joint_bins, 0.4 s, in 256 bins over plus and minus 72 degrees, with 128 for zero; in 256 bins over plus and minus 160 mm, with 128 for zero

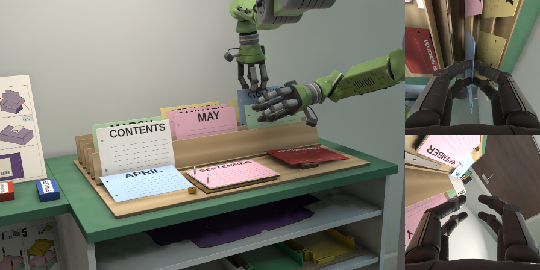R joints -9 -15 55 31 -124 93 -10, 445 110 983, 0 99 -16, -81 10 58, 20, tips 18 -18 146, 18 18 146, -18 18 147, -18 -18 147. L joints -15 37 29 28 150 111 -18, 643 14 997, 2 -12 -99, 100 4 1, 0, tips 18 5 146, 18 -6 146, -18 -6 145, -18 5 146. Torso joints 844. Base. Camera -650 799 1257, 88 -41 -25, -43 -90 -3

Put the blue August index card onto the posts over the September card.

128 128 125 133 127 129 109 40 128 128 128 128 128 128 128 128 128 128 128 128 128 126 150 126 112 155 114 0 128 122 121 128 136 117 128 135 119 128 121 119 128 128 128 128
